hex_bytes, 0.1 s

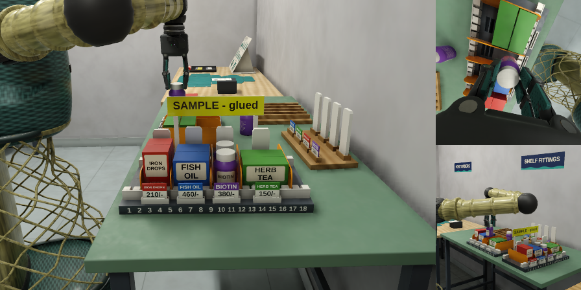R -131 195 1142, 0 100 0, -100 0 -4, 40. Base. Camera 384, 0 33 94, 100 1 0

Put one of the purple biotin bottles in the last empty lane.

8137FA83B800800800ABF800800800
